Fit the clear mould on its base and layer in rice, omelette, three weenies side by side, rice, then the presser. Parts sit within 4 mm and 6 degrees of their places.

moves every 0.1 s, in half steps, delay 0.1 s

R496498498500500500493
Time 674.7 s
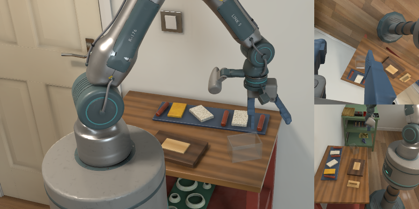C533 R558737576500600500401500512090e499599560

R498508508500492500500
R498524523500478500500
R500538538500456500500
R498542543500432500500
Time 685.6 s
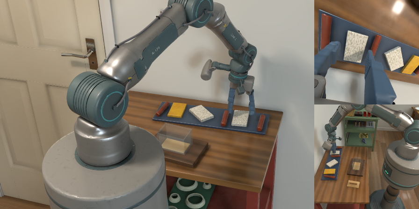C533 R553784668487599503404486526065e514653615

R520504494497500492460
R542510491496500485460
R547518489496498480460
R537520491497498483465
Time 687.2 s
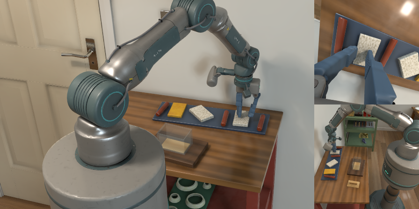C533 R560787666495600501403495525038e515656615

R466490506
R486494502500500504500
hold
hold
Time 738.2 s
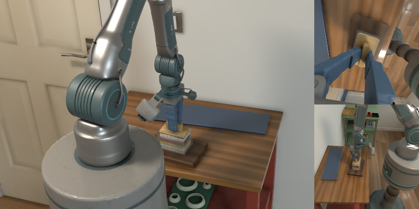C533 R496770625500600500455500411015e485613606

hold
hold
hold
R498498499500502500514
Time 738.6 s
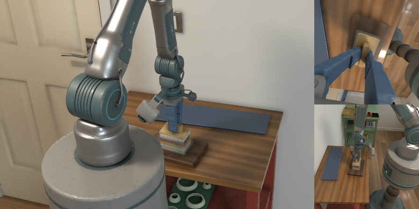C533 R496771625500600500454500411015e485613606

hold
R498498499500500500500
hold
R497486497500500500540
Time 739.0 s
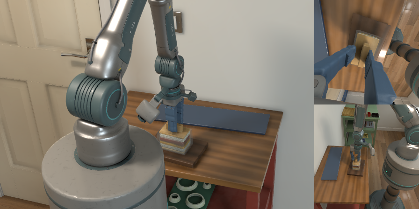C533 R496771625500600500454500411030e485613606

R496462494500500500540
R493434490500500500540
R494410489500500500521
R493402486
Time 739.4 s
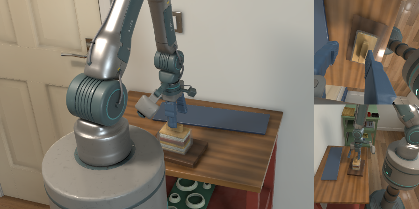C533 R496764624500600500454500411070e482608601

R491410481
R490428480500500500500
R491446482
R494466489
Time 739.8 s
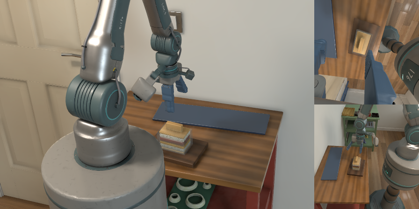C533 R495746621500600500454500411090e473595586

R496484494
hold
hold
R499498497
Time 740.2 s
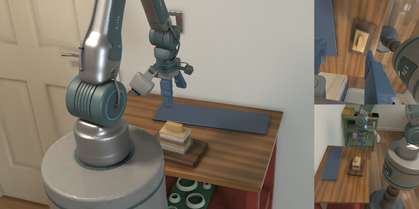C533 R494742619500600500454500411090e470593582

hold
hold
hold
hold
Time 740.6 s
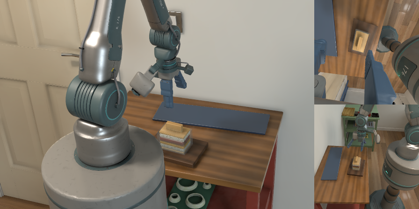C533 R494742619500600500454500411090e471593582

hold
hold
hold
hold
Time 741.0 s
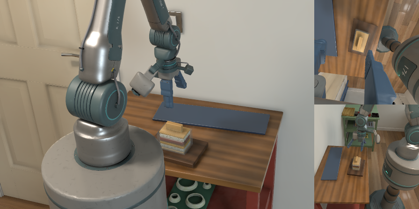C533 R494742619500600500454500411090e471593582

done
